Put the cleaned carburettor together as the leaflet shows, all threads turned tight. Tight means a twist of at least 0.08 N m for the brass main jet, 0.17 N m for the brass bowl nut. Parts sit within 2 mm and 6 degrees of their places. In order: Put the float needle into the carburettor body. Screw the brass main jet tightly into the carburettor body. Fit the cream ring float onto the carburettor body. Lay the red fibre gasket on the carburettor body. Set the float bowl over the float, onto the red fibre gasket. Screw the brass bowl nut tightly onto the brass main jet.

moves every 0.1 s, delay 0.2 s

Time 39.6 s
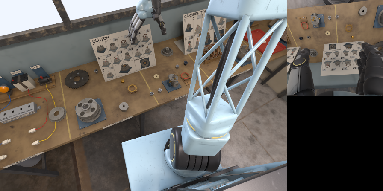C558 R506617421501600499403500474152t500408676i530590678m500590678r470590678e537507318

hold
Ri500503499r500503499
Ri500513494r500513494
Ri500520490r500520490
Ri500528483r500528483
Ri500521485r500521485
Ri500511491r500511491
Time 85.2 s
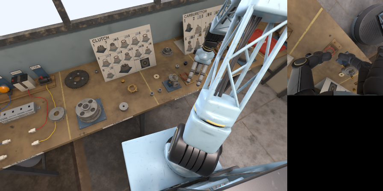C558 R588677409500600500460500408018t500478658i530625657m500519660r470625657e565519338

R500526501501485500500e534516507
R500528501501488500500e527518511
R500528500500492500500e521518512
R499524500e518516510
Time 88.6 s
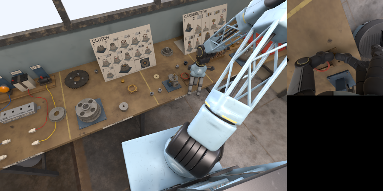C558 R589706409500600500488500401001t500485658i530611667m500509660r470612667e594538348

R499466499i500493504r500493504e506484475
R495456499500502501500e505480469
R489452498500505501500e497477468
R483453496500508500500e485475472
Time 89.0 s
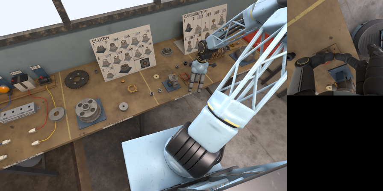C558 R587692409500600500487501401001t500485658i530602673m500509660r470602673e597532337

R471460495499510500500e475475479
R460469493499511501500e470478486
R454482492500511501500e470483495
R451493491500510501500e472488501
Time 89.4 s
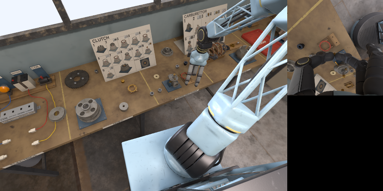C558 R579676408501600500475501403001t500485658i530601673m500509660r470601673e590524329

R455499492499508501500
R461501493499506500500
R470502495500504500500
R478503496500502501500
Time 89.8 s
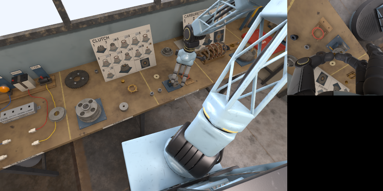C558 R557673404501600500461500408001t500485658i530601673m500509660r470601673e575518329

R489502498
hold
hold
hold
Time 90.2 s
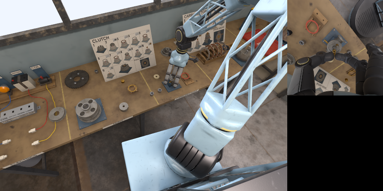C558 R551674403500600500459500409001t500485658i530601673m500509660r470601673e573517330

R500501500
R500503500
R500504500
R500504500
R500504500
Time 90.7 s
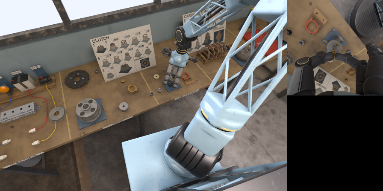C558 R551675403500600500459500409001t500485658i530601673m500509660r470601673e573518331

R500504500
R500504500
R500504500
R500504500
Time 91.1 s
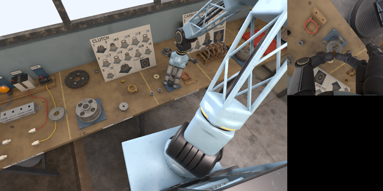C558 R551676403500600500459500409001t500485658i530601673m500509660r470601673e574518332

R500499500
hold
hold
hold
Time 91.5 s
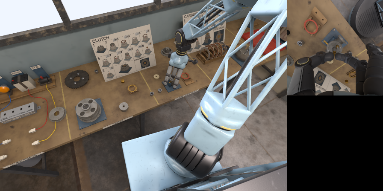C558 R551677403500600500459500409001t500485658i530601673m500509660r470601673e574519333

Rt500504498i500499500m500496499r500499500
hold
R500500499500502500500t500504497
R500500500500514500500t500505497i500498501m500494497r500498501
R500500500500528500500i500497502r500497502
R499500500500540500500t500506497i500496502m500493497r500496502
R499500500499547500500
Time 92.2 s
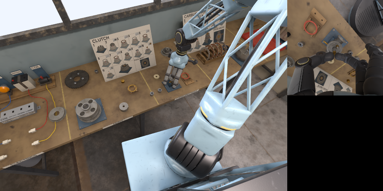C558 R551677403500600500446500416001t500485658i530599674m500509660r470599674e571518333

R500500500499549500500i500498501r500498501
R500501501500550500500t500506496m500493496
R500501501500550500500
R500500501500549500500
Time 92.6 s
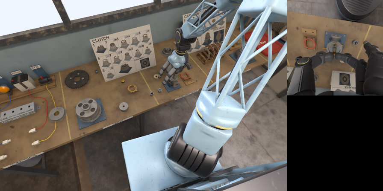C558 R551677404500600500405500470000t500485658i530596676m500509661r470596676e562516334

R500500501500549500500
R501500501500550500500
R501500501500550500500
R501500501500549500500
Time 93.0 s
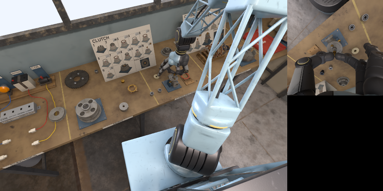C558 R551677404500600500410500543000t500486658i530595676m500509660r470595676e553515335

R501500501500549500500
R501500501500550500500
R502500500500550500500
R502500500500549500500
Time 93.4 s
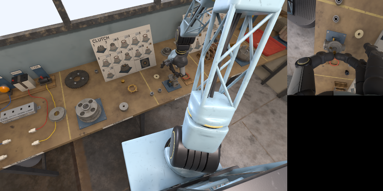C558 R551677404500600500455500589001t500486658i530595676m500509661r470595676e547515336

R502500500500549501500
R502500500500550501500
R502501500500550500500
R502501499500549500500
